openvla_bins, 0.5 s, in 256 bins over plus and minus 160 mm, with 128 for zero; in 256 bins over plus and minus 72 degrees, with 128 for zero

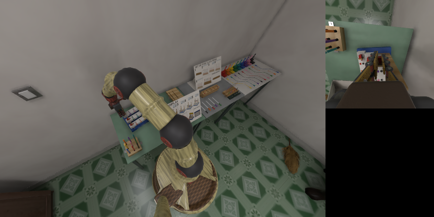R -360 49 944, -1 57 82, -62 -65 44, 11. Camera 969, 0 -57 -82

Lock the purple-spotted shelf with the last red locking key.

131 126 129 128 128 128 49
